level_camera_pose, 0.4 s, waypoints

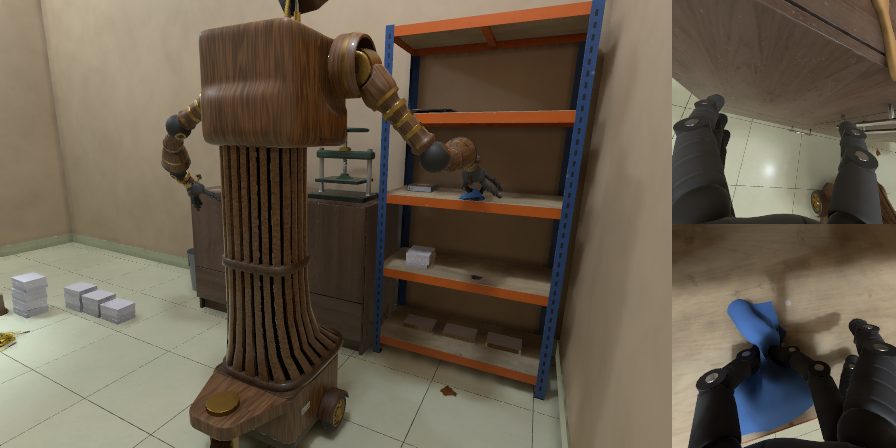R 614 207 1599, 48 76 43, 78 -15 -61, 1, tips 0 -29 144, 23 79 144, 0 -11 140, -23 83 143. L -656 329 1958, 44 73 53, 89 -28 -35, 126, tips 0 76 145, 23 -74 147, 0 -74 147, -23 -74 147. Camera 1029, 0 21 98, 100 -2 0
R653552650548576543578485439001t500500500i500500500m500500500r500500500 L336582740544573553589472465126t500500500i500500500m500500500r500500500

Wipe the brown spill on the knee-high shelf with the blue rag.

R658552656549577542578484439000t500526490m500475479r500504497 L336582739544573553589472465126
